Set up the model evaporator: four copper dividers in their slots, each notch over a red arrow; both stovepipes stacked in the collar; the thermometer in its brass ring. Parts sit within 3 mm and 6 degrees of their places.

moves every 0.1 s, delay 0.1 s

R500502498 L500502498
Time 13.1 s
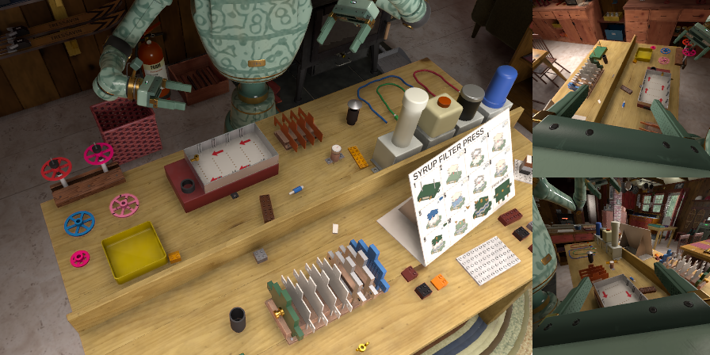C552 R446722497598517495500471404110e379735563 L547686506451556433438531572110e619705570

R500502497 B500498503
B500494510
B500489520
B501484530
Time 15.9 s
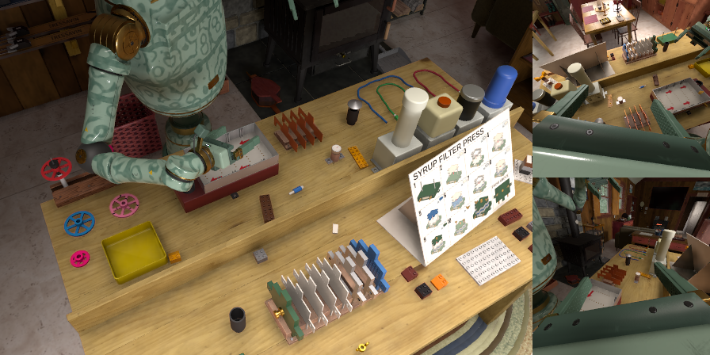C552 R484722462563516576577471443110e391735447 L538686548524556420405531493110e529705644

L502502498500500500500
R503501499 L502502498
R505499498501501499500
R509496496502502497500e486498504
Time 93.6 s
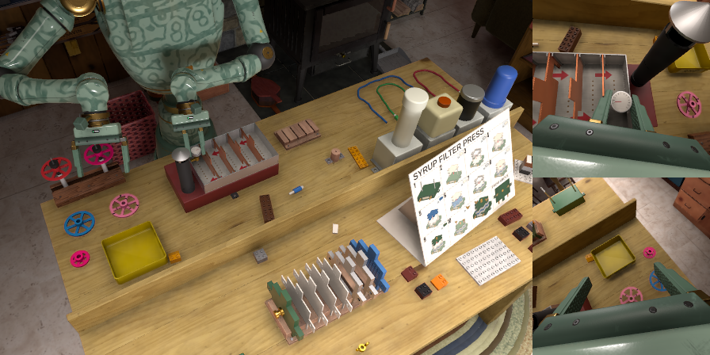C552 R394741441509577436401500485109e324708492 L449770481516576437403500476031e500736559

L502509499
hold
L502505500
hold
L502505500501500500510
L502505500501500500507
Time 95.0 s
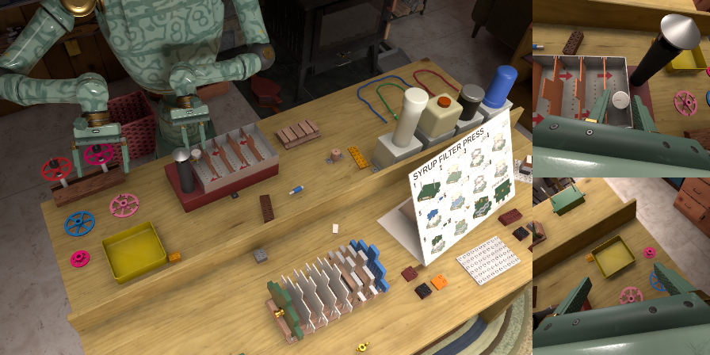C552 R394741441509576436401500485109e324708492 L449760484516576437403501476038e501736559

L525466509501500500540
L533470510501500500540
L536472510500500500540
L535474509500500500540
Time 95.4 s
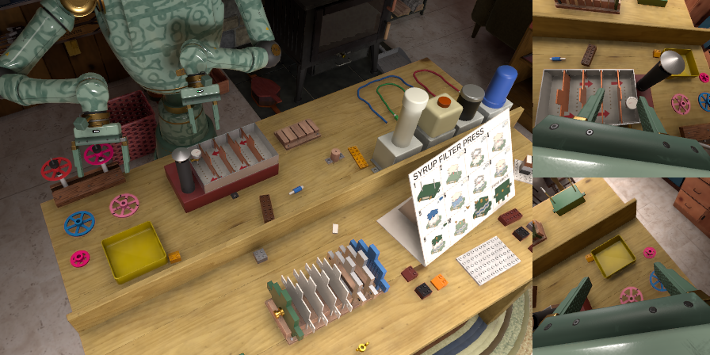C552 R394741441509577436401500485109e324708492 L461745489516576437403500476078e508736563

L532478508501500500531e500504505
L525485505
L517491503
L510497501
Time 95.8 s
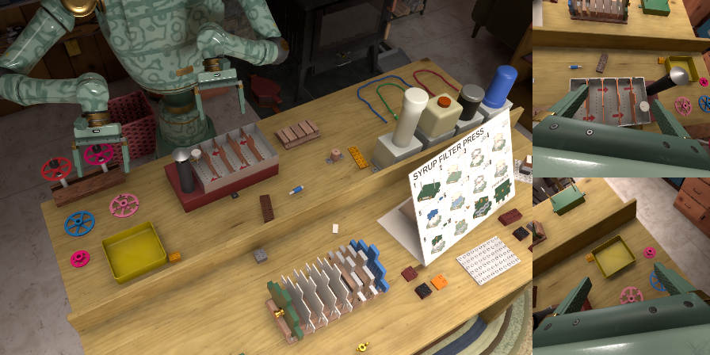C552 R394741441509577436401500485109e324708492 L471736492515577438403500476109e512735565

hold
hold
hold
hold
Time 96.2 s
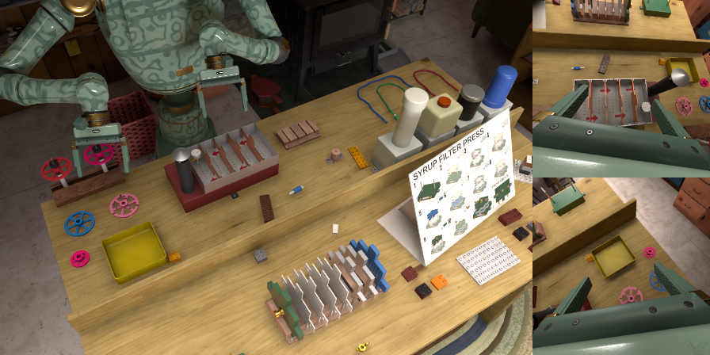C552 R394741441509577436401500485109e324708492 L472736492516577438403500476109e512735565

hold
hold
hold
hold
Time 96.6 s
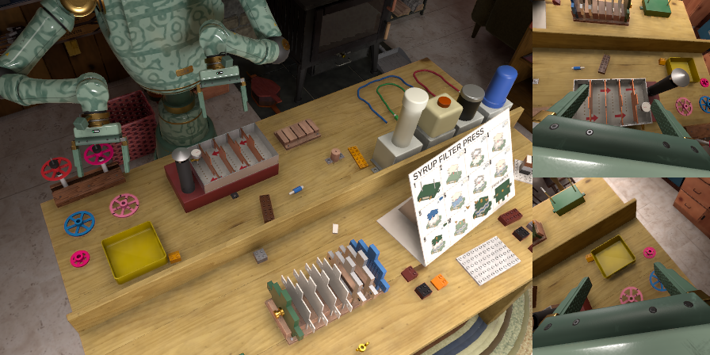C552 R394741441509577436401500485109e324708492 L472736492516577438403500476109e512735565

hold
hold
hold
hold
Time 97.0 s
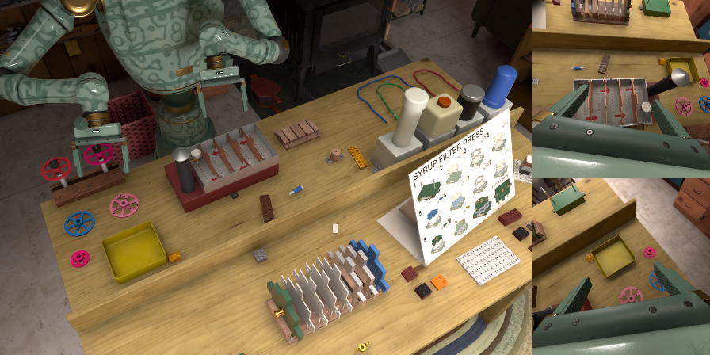C552 R394741441509577436401500485109e324708492 L472736492516577438403500476109e512735565

done
